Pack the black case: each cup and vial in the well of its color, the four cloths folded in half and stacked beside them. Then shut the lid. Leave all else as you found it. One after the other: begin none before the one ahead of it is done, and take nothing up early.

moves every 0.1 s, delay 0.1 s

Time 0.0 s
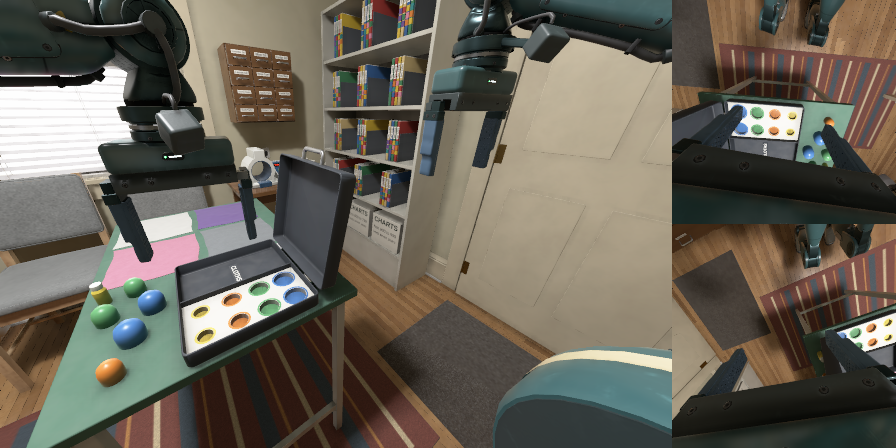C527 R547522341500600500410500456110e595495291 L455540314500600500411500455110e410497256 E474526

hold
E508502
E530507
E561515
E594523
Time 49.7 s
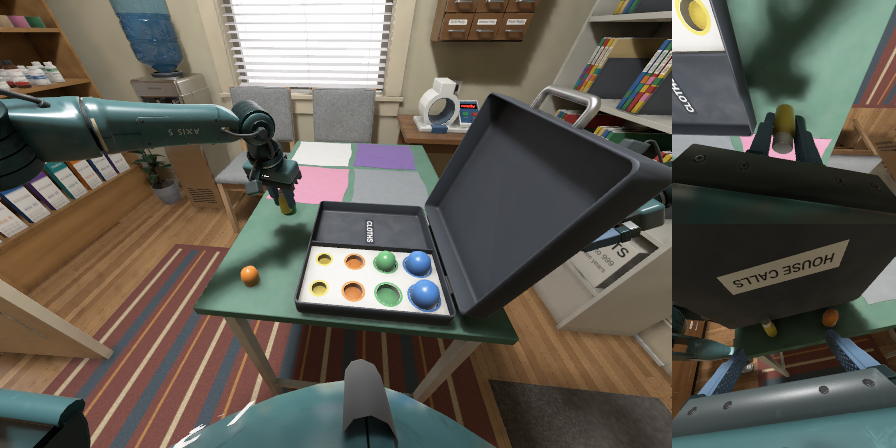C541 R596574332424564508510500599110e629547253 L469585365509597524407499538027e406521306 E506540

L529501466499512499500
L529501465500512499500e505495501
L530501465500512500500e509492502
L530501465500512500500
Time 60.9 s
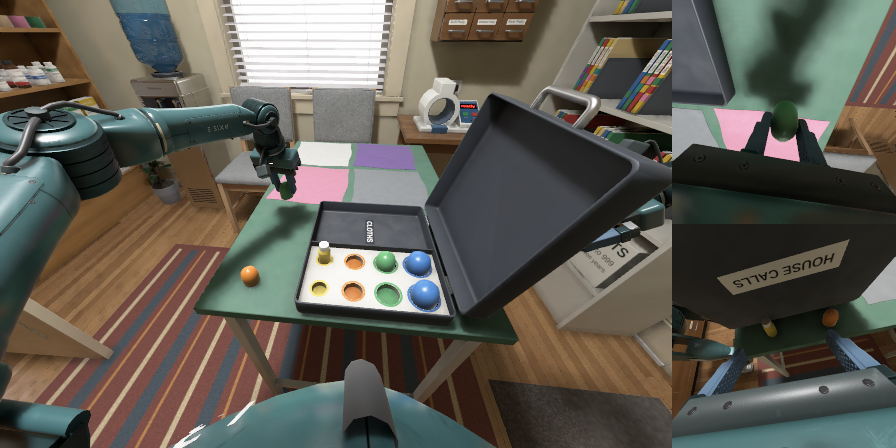C541 R596574332424564508510500599110e629548253 L463584390508597525404500528035e419525313 E506540

L523488472500509500500e493484494
L529498465500511500500e492488494
L531500462500511500500
L531501462500511500500
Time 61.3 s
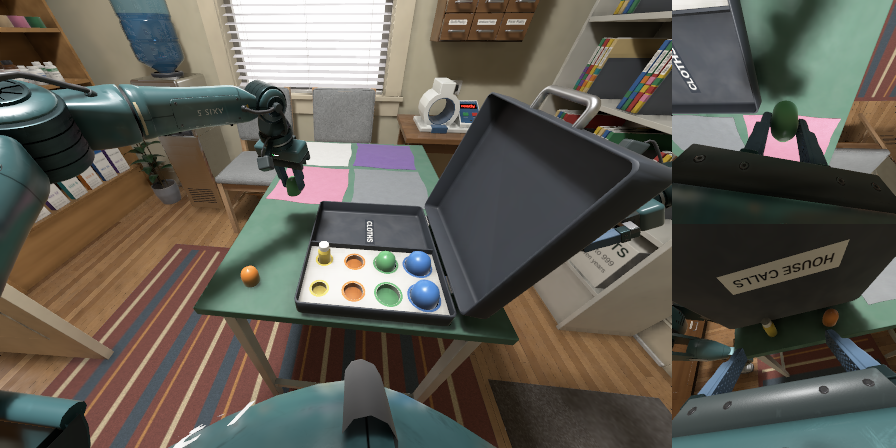C541 R596574332424564508510500599110e629548253 L474579377511597524409500541035e416520310 E506540

L532501462500512500500
L532500462499512500500
L532500462499512500500
L531501462500511500500
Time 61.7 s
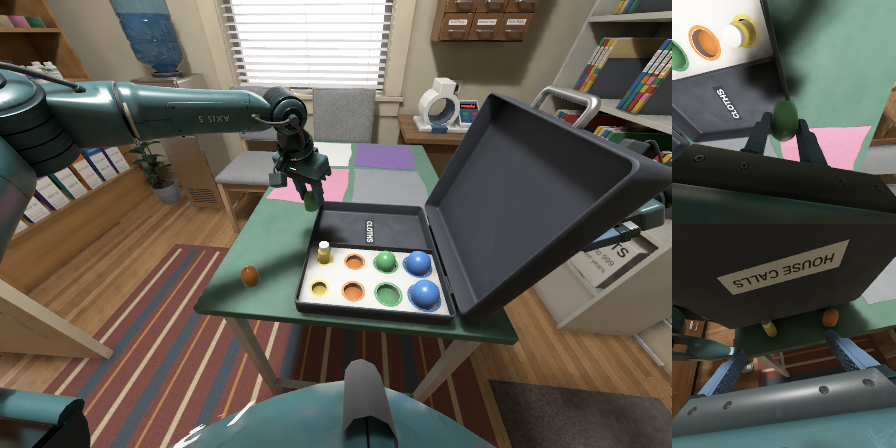C541 R596574332424564508510500599110e629547253 L487579361514597522417500556035e417518310 E506540

L531501462500511500500e510492501
L532500462500512500500e513491501
L532500462500512500500
L531501462499511499500
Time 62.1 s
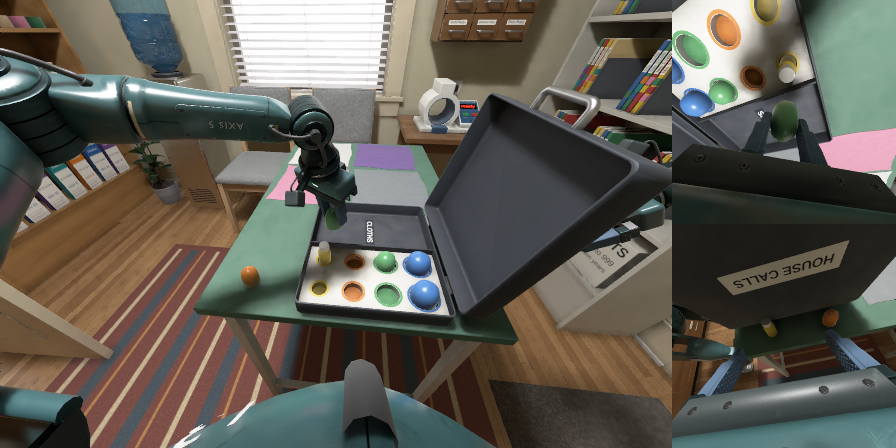C541 R596574332424564508510500599110e629548253 L501579344517597519428499569035e422515310 E506540

L531500462499511499500
L531501462500512500500
L532501462500512500500
L530503464500511500500
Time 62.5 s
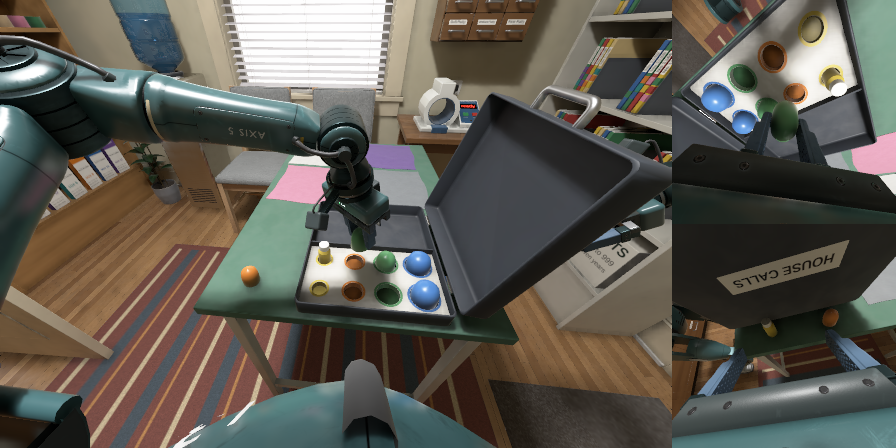C541 R596574332424564508510500599110e629547253 L514580328521597516441500580035e431513312 E506540

L527507467500510500500e525497502
L519515476500507500500
L510525488
L503529496499501499500
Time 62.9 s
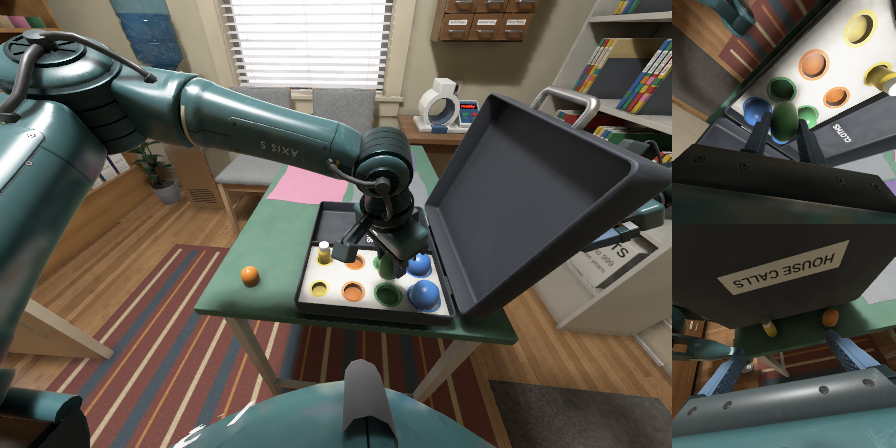C541 R596575332424564508510500599110e629548253 L524584316522597513451499587035e440515313 E506540

L501524499
L500516500500500500500
hold
hold
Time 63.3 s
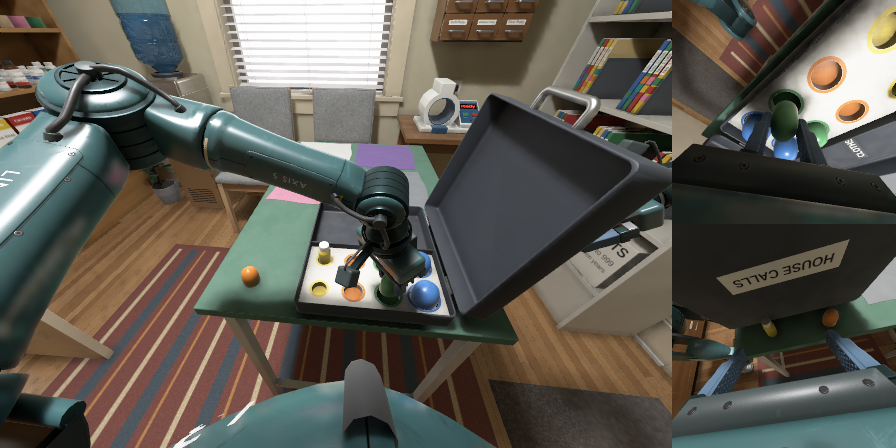C541 R596575332424564508510500599110e629548253 L525594315523597513451500587035e441519314 E506540

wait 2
L500500500
L500501500
L499503500
L499504500
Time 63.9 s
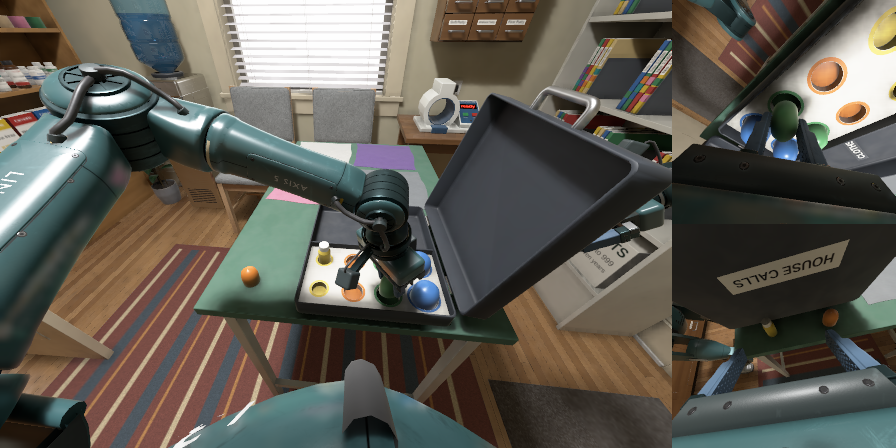C541 R596575332424564508510500599110e629548253 L525594315523597513451500587035e441519314 E506540

L499505500
L500505500
L500505500
L500505500
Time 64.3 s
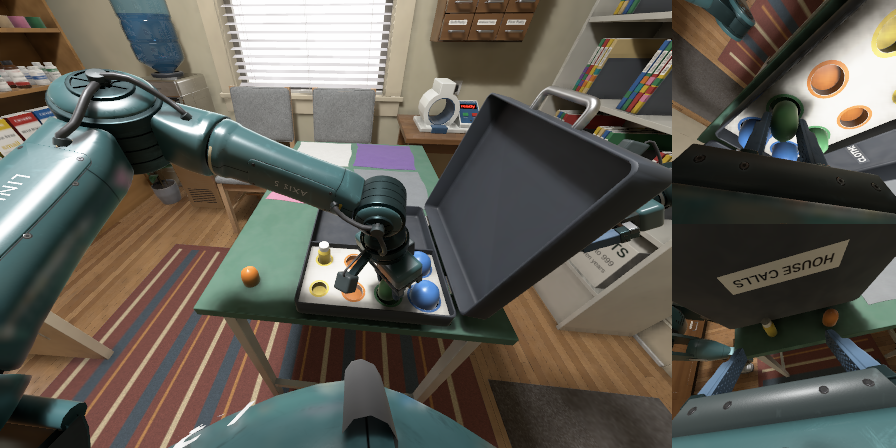C541 R596575332424564508510500599110e629548253 L524596316523597513451500587035e441520315 E506540

L500506500
L500506500
L500505500
L500504500
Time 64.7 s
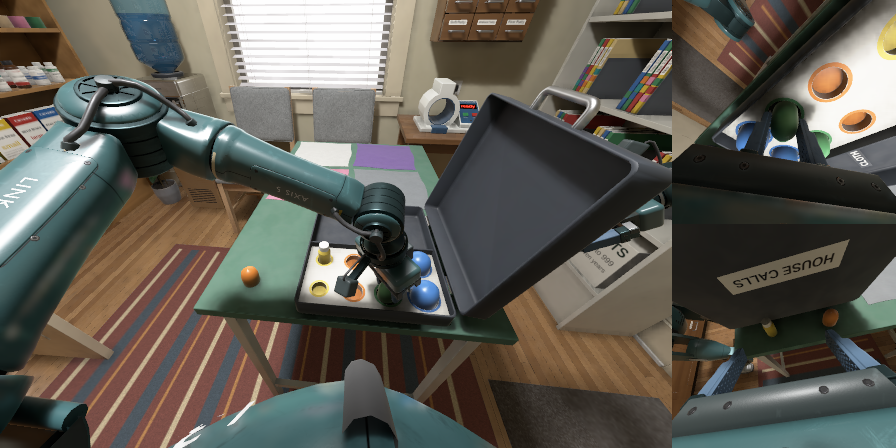C541 R596575332424564508510500599110e629548253 L524599316523597513451500587035e442521315 E506540

L500504500
L500503500
L500502500
hold
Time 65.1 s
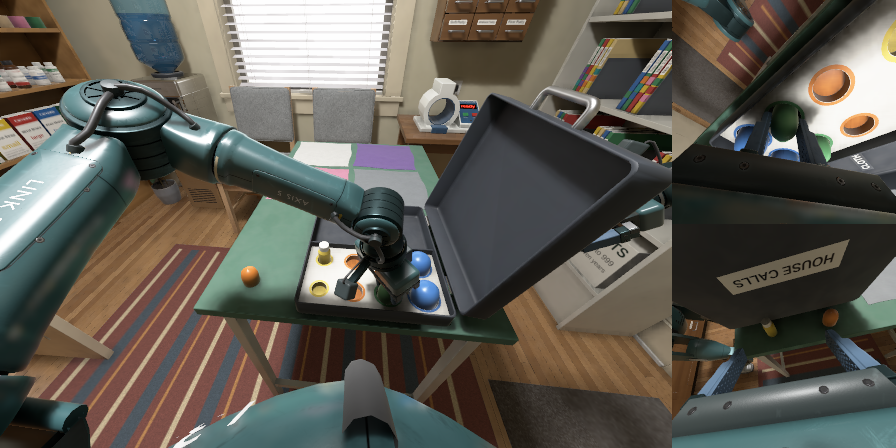C541 R596575332424564508510500599110e629548253 L524600316523597513451500587035e442522315 E506540

hold
hold
L500500500500500500512
hold
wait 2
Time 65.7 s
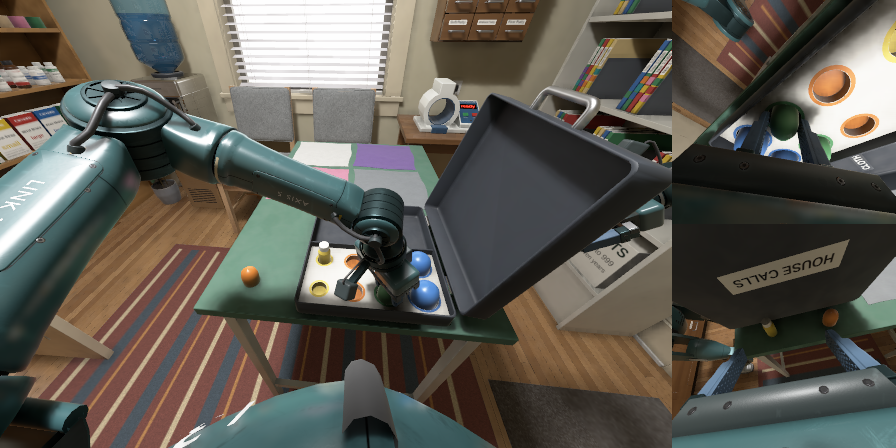C541 R596575332424564508510500599110e629548253 L524600316523597513451500587047e442522315 E506540

L500494499
L498484499
L495472499500500500507e491484495
L491465498500499500500e488478492
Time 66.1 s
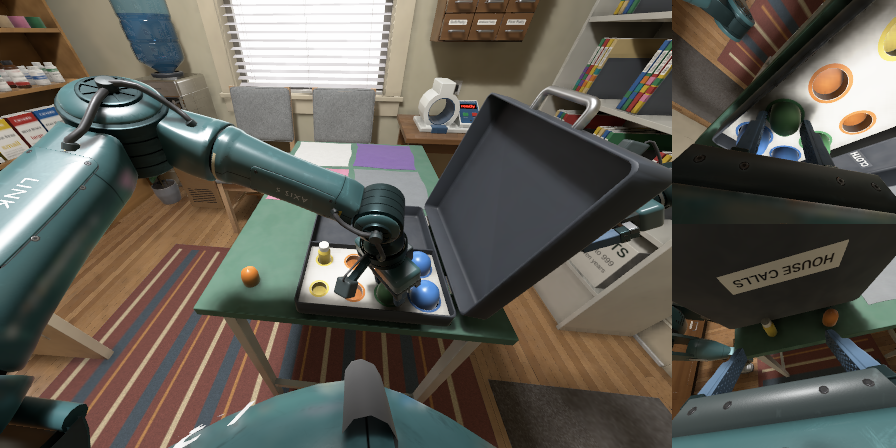C541 R596575332424564508510500599110e629548253 L524597315523597513451500587047e441520315 E506540

L482468500500497500500
L468482504500494500500
L457494507500491500500
L452499508500490500500
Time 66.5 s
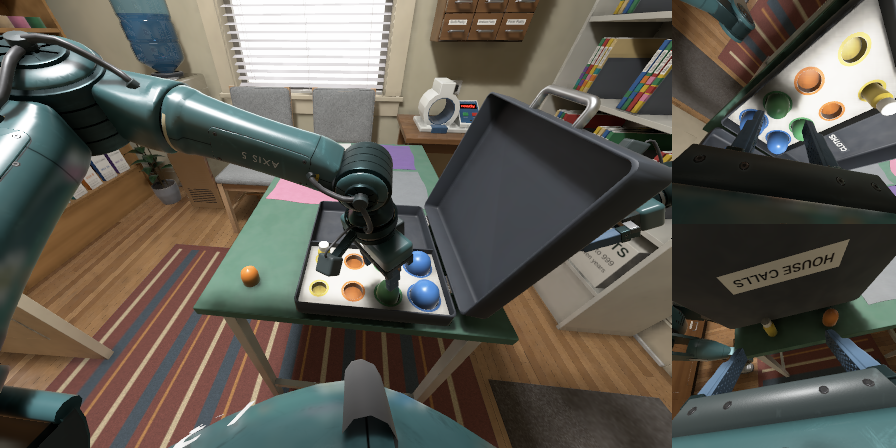C541 R596574332424564508510500599110e629547253 L514585316522596514446500584054e427513311 E506540

L452500509500490500500
L451501508500490501500e457501484
L451500508500489501500e458500480
L452500509500489500500e458503478
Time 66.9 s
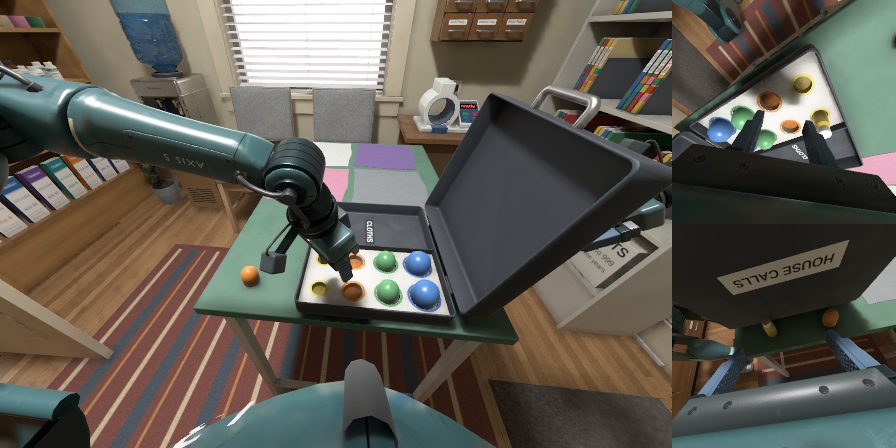C541 R596574332424564508510500599110e629548253 L493585319520596518434500575054e407513304 E506540

L452500509500490500500
L452500508500490501500
L451500508499490501500
L451500508500490500500
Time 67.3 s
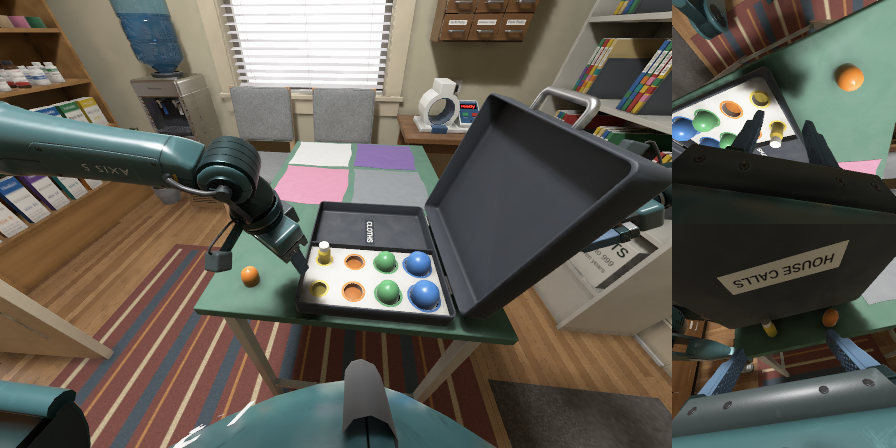C541 R596575332424564508510500599110e629548253 L472585323517596520423500564054e389518293 E506540

L455502507500490500500e471511470
L463504506500492501500
L474507505500494501500
L485511503
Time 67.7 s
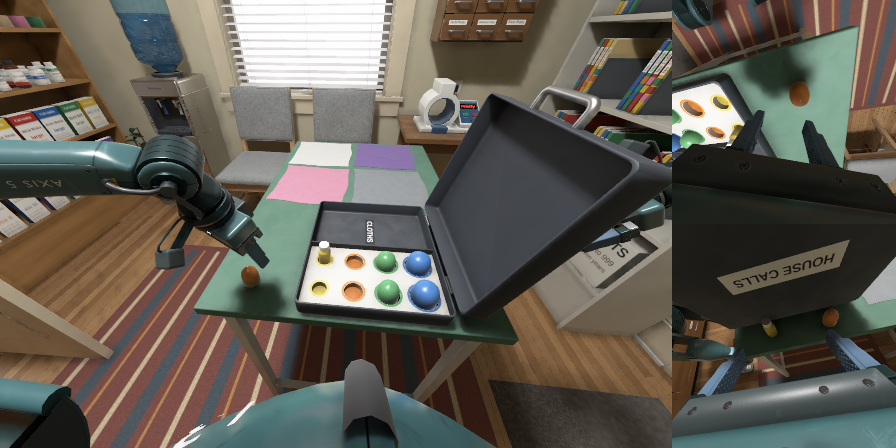C541 R596574332424564508510500599110e629548253 L454586326514596522415500553054e379523282 E506540

L494511501
hold
hold
hold
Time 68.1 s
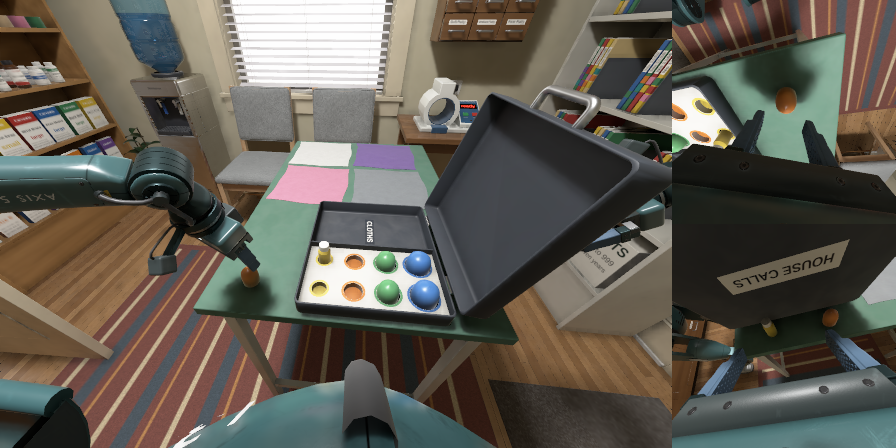C541 R596574332424564508510500599110e629548253 L452589326514597522414500552054e378524281 E506540

L500505500500499500500
L500510500
L500515500
L500518501
